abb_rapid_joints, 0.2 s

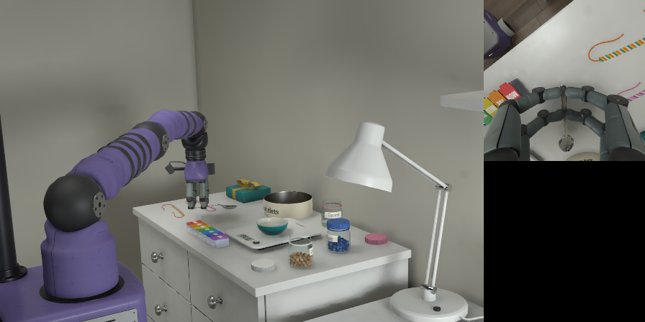R joints -46 76 2 22 -2 81 -12, 548 503 859, 0 -1 -100, 52 86 0, 4, tips 19 -11 130, 18 9 131, -18 9 130, -18 -9 130. Torso joints 522. Camera -266 -1308 1426, 46 86 -21, 88 -48 -4
MoveAbsJ [-45.7,76.3,1.7,22.4,-2.1,81.3,-12.4], vmax, fine, tool0;
g_MoveTo 3.6;
Set_thumb [18.6,-10.7,130.3];
Set_index [18.4,9.0,130.6];
Set_middle [-18.4,8.7,130.0];
Set_ring [-18.4,-8.8,129.6];
Set_torso [522.1];

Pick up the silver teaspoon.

MoveAbsJ [-45.8,76.3,1.7,22.3,-2.1,81.5,-12.4], vmax, fine, tool0;
g_MoveTo 0.0;
Set_thumb [18.6,-8.3,129.0];
Set_index [18.4,3.3,127.4];
Set_middle [-18.4,4.9,128.0];
Set_ring [-18.4,-5.2,127.9];
